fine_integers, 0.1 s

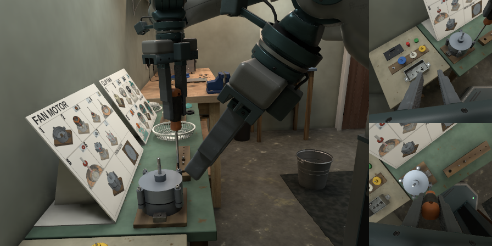R 519 -49 234, 0 0 -100, -81 -58 0, 32. L 520 221 229, 45 -36 -82, -62 -78 0, 35. Base. Camera 603 570 403, -16 -94 -30, -98 18 -5
51886,-4904,23393,27930,-14347,66,3221,52002,22087,22940,26645,-9323,8345,3493,0,0,0

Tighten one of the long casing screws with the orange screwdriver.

51860,-4977,23546,30985,-5124,54,2211,51969,22116,22938,26643,-9321,8345,3493,-3,20,4
